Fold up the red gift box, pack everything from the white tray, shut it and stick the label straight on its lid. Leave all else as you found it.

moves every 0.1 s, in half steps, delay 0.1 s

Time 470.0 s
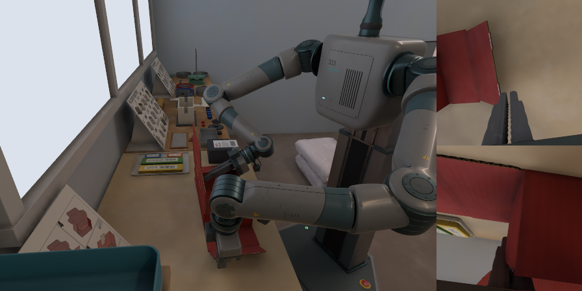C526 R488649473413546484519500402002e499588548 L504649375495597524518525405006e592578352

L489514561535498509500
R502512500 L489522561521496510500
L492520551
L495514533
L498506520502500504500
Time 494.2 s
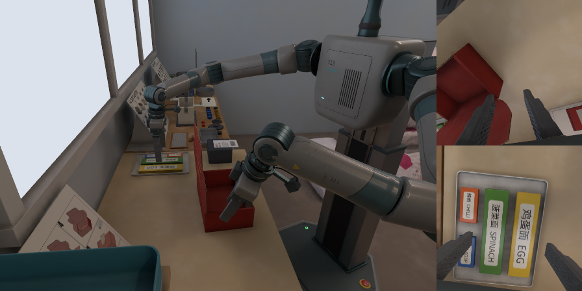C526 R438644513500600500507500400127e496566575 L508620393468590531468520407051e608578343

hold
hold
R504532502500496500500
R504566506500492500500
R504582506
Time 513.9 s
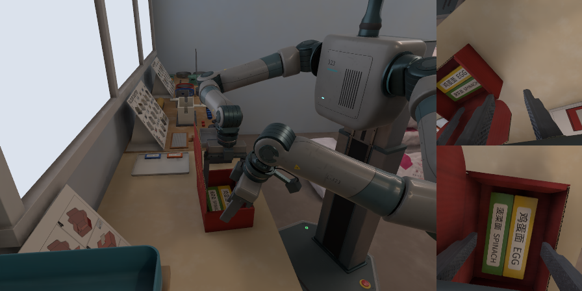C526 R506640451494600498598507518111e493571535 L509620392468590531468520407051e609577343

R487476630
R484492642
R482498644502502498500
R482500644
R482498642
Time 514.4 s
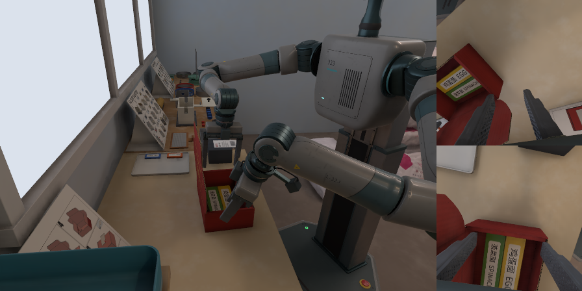C526 R503636480493600498598507517111e493564565 L508620392468590531468520407051e609577343

R478498642
R467498637502502498500
R451500631
R429500616502504498500e543470607
R408498602500504498500
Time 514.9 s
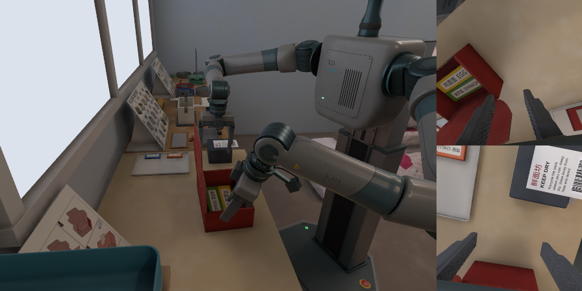C526 R495636507495600499599505516111e502560593 L509620393468590531468520407051e609577343

R393498587500504496500
R384498578502504496500
R382504574502504496500
R382510572502504498500
R385526570500504498500
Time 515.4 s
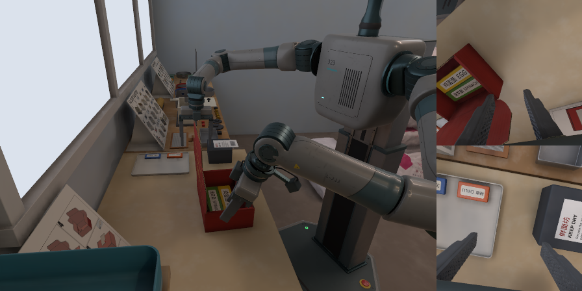C526 R474636522498600499599502514111e506557601 L508620393468590531468520407051e609577343

R389542565500504500500
R395562563502506498500e490518479
R402572556
R427560542502504500500
R460536523
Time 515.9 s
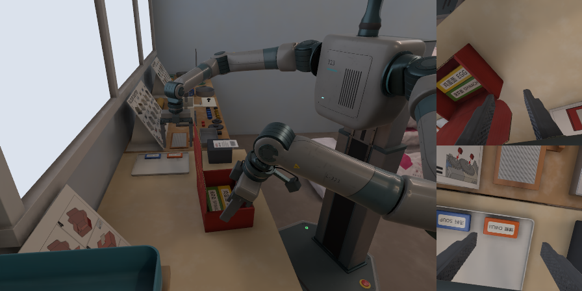C526 R452647536501600500599499511111e506559600 L508620393468590530468520407051e609577343

hold
hold
hold
hold
hold
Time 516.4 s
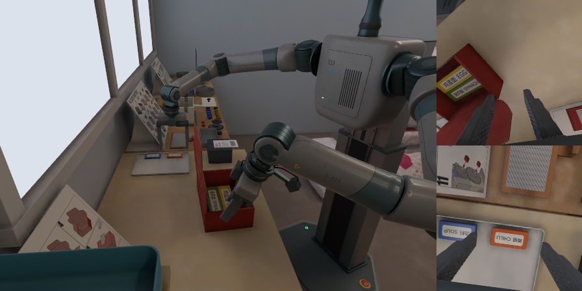C526 R449650538500600500600500510111e505561598 L508620393468590531468520407051e609577343

hold
R504496496
hold
hold
R502498498
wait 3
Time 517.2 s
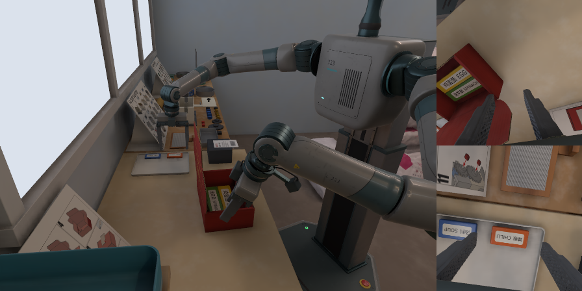C526 R449650537500600500600500510111e505561598 L508620393468590531468520407051e609577343

R504522500500500500477
R506546500
R506558500
R504552500
R502532498
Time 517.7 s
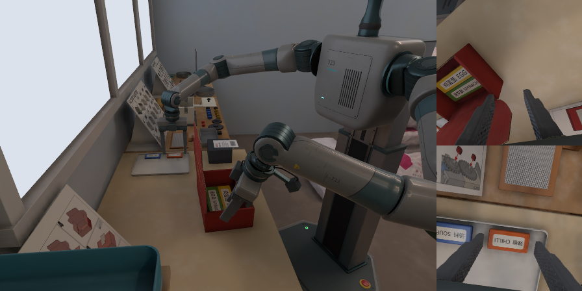C526 R449657537500600500600500510088e505563597 L508620393468590531468520407051e609577343

hold
hold
hold
hold
R502496500500500500460
R502496500500500500460
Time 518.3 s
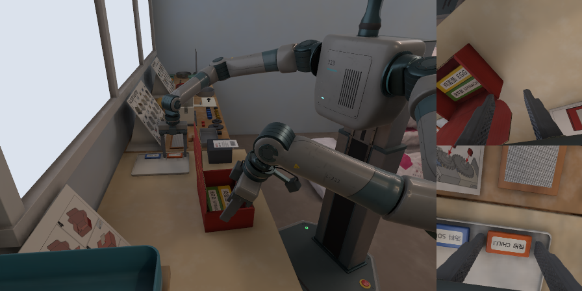C526 R449660537500600500600500510088e505565596 L508620393468590531468520407051e609577343

R502496500500500500460
R502498500500500500490
R502484500500500500490
R502462500500500500490
R502432500500500502490
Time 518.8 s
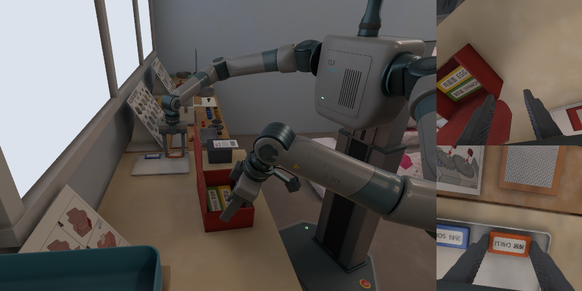C526 R449658537500600500599500510069e505565596 L508620393468590531468520407051e609577343

R502408502e497458512
R504412502
R502438502
hold
hold
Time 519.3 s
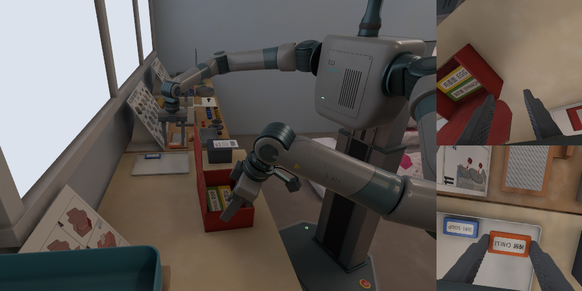C526 R450645537499600500600501510069e505558599 L509620393468590531468520407051e609577343

hold
hold
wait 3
R536478479500498500500
R573460460498496502500
R603450441498494504500
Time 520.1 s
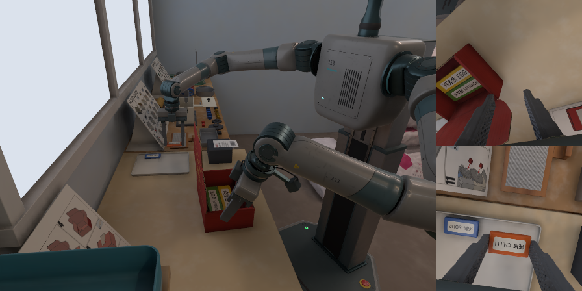C526 R450644537500600500599500510069e505558599 L508620393468590531468520407051e609577343

R617454436498494504500
R621468432500494504500
R623480430500494502500
R622490428500496502500e486506477
R624496427498496502500
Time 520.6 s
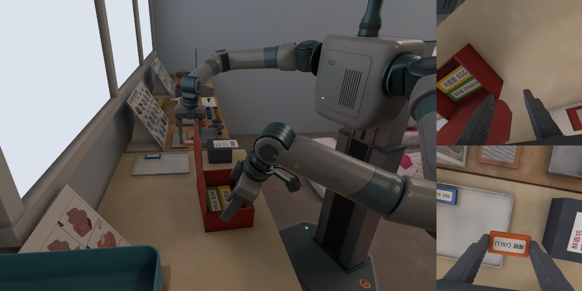C526 R474636522495600500599505514069e506557601 L508620393468590531468520407051e609577343

R620498422498496502500
R613498414498496502500
R596498400500496502500
R577498385
R556498373500498500500e451520368
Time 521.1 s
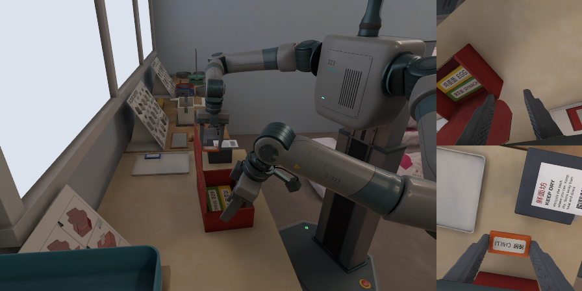C526 R495636507493600499598507517069e502560592 L509620393468590531468520407051e609577343

R539498364
R529496361
R525498361
R523496362
R523498362
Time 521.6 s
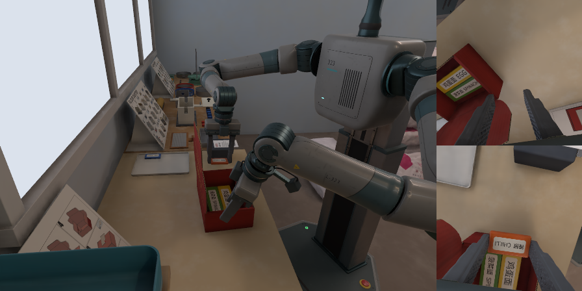C526 R503636480494600499598506517069e493564564 L508620392468590531468520407051e609577343

R522498360
R521502362
R517518372498500500500
R515544388498500498500
R508576423498500496500
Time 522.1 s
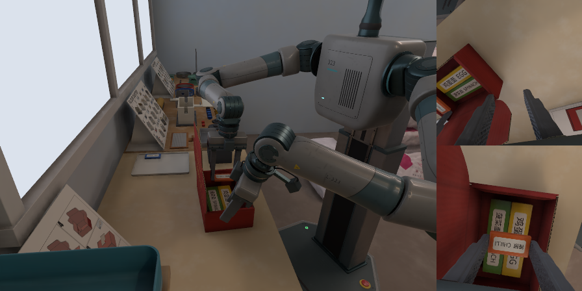C526 R507636451494600500598506517069e492567535 L509620392468590531468520407051e609577343

R501600460500500496500e523552460
R495594486
R496572500498498498500
R498540504
hold
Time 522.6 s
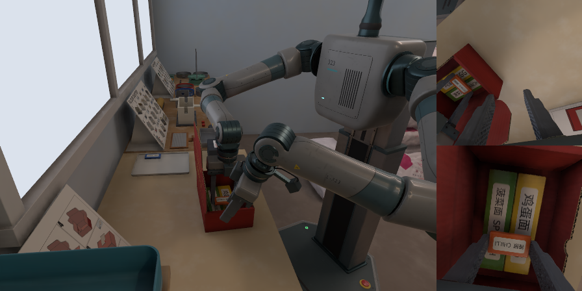C526 R507653441496600500598504518069e496576525 L508620392468590531468520407051e609577343

hold
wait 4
R500498504
hold
R500498504
hold
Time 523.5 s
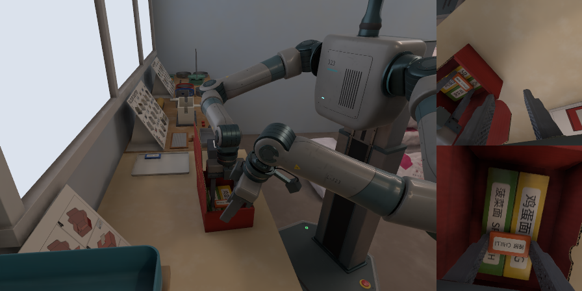C526 R507655441497600499598503518069e497577526 L509620392468590531468520407051e609577343

hold
R500498504500502500515
hold
hold
R502498502
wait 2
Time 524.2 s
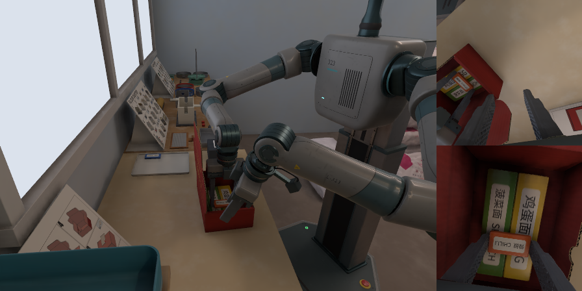C526 R507655442497600499598503517085e497577526 L509620392468590531468520407051e609577343

R502474502500500502500
R506430503500500504500
R505394518499500506500
R505384542
R498408576500500504500
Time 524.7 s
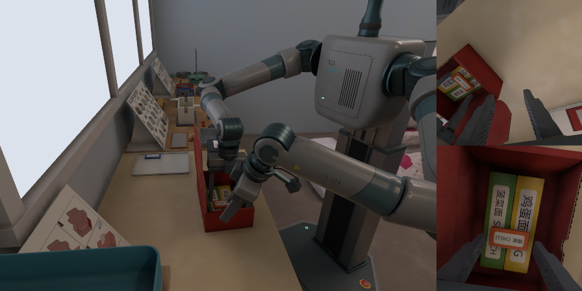C526 R508645443494600499598506517084e494571528 L509620392468590531468520407051e609577343

R489444609e478462602
R485476632
R480492644
R480498646
R482500646
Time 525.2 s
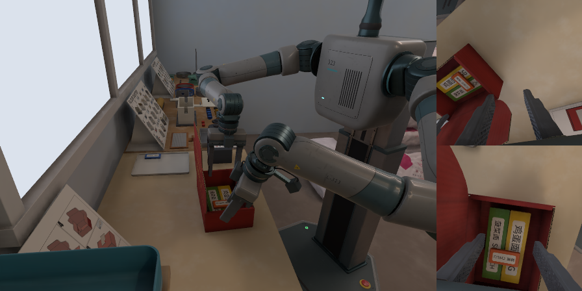C526 R506635462493600498598507517084e491566546 L508620392468590531468520407051e609577343

R482500646500500500500
R480500646
R472498643
R459498638e542470637
R438498624502500498500
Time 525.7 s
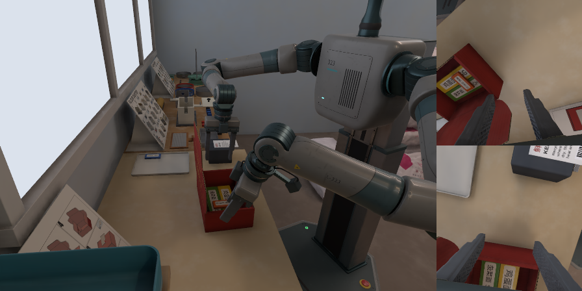C526 R501636495493600498598508518084e498562583 L509620392468590531468520407051e609577343

R414498605502502498500
R393500585
R377498566502504498500
R368498557502504498500
R366496549502504498500
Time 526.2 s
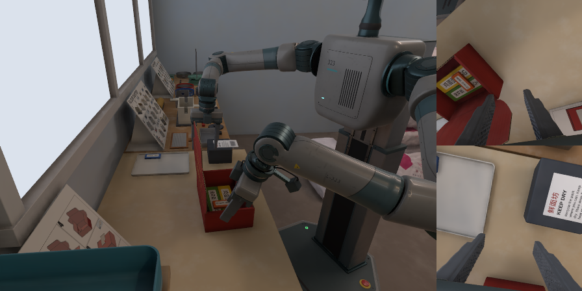C526 R484636513494600499598506517084e504558597 L508620393468590531468520407051e609577343

R365498547500504498500
R365498547500504498500
R365500547e484494471
R367506547500504500500
R369520545502504500500
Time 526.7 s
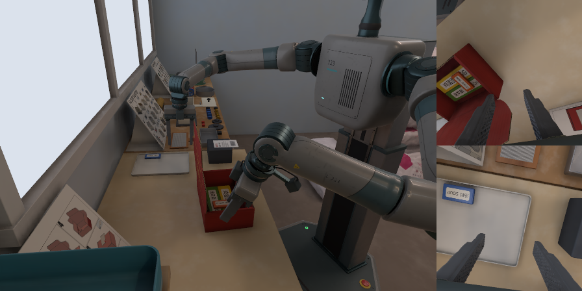C526 R456636523498600499599502514084e503557596 L508620393468590531468520407051e609577343

R373536543502504500500
R379556540502504498500
R387572538502504498500
R412568529502504500500
R447544518
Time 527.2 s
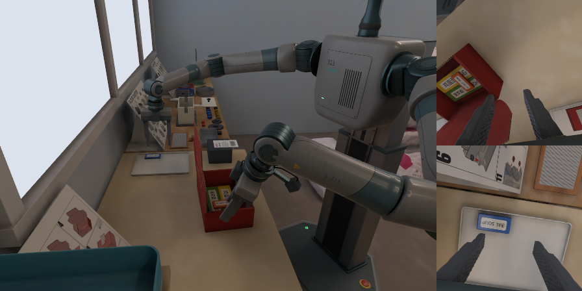C526 R430644532501600499599499511084e497560583 L508620393468590530468520407051e609577343

hold
R496504500
hold
hold
hold
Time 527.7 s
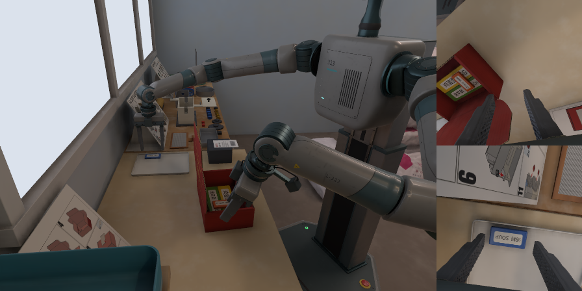C526 R423650535500600500599500510084e496563576 L509620393468590530468520407051e609577343

R502498500
hold
R504496500
hold
R504496498
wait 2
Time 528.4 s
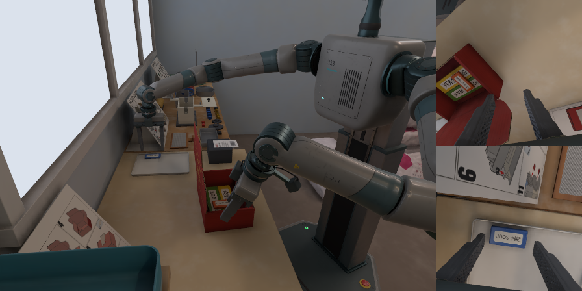C526 R423650534500600500599500510084e496563576 L508620393468590531468520407051e609577343

hold
R502522500500500500504
R502546500
R502558500
R502552500
R502532500
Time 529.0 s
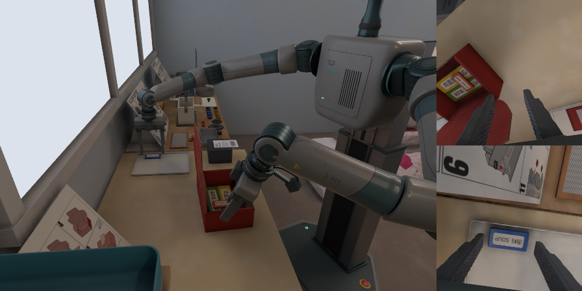C526 R423655534500600500599500510088e496566574 L508620393468590531468520407051e609577343

hold
hold
hold
R502498500500500500460
R502498500500500500460
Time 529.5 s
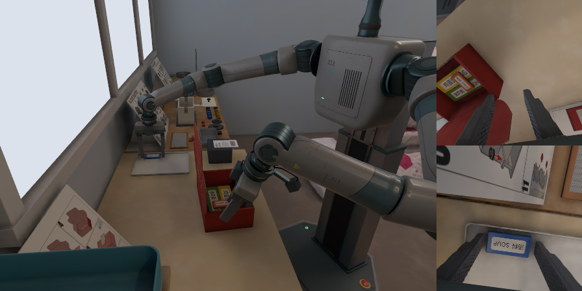C526 R423660534500600500599500510088e496569573 L508620393468590531468520407051e609577343

R502498500500500500460
R504496500500500500490
R504492500500500500490
R504472500500500500490e496484498
R502446500e495468506
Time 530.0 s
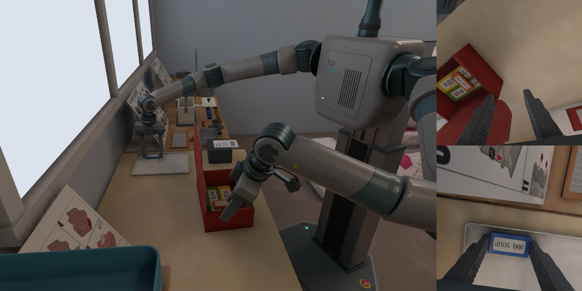C526 R423660534500600500599500510069e496569573 L508620393468590531468520407051e609577343

R502418500
R502404502
R504424500
hold
R504484500
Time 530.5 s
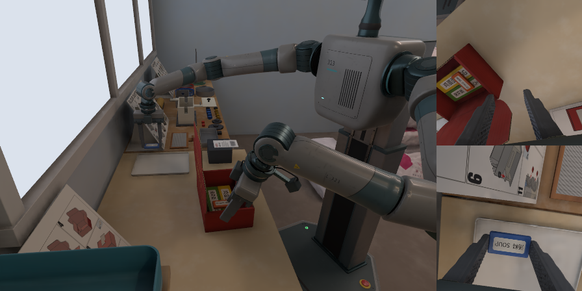C526 R423645534500600500599500510069e496561577 L509620393468590531468520407051e609577343

hold
hold
R502496500
R523486492
R560466479498498502500
R600454468
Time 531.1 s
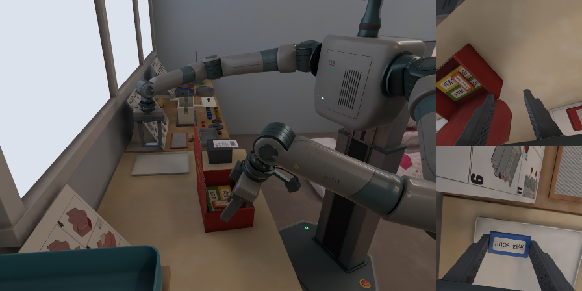C526 R424644534500600500599500510069e496560578 L508620393468590531468520407051e609577343

R625450461498496504500
R637462456
R639474452500496502500e520486547
R641486452500496500500
R641492452500496500500
